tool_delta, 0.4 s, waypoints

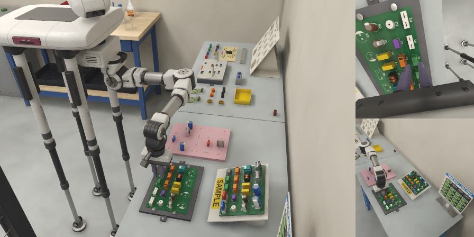R -111 901 881, 0 100 0, -97 0 24, 17. Base. Camera 952, -2 58 81, 100 4 0

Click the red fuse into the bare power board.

R378430478500500500500
